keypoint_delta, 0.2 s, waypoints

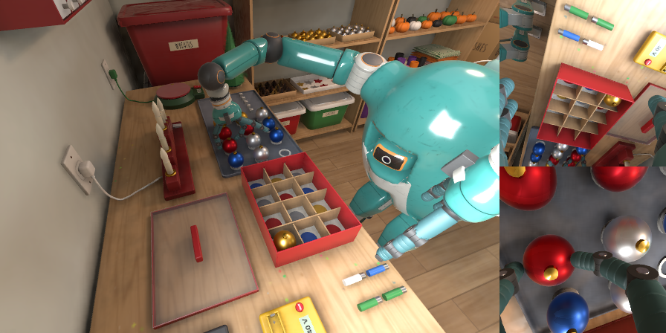R -58 478 637, 23 97 8, 96 -24 16, 101, tips 0 -68 145, 12 -3 139, -12 103 128. L 237 313 194, -16 97 21, -80 -1 -60, 126, tips 0 75 145, 12 -74 147, -12 -74 147. Base. Camera 534, -2 69 72, 100 4 0

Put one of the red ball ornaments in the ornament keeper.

R500500500506498501493501499t500506500i500497497m500500500 L500500500 B500500500
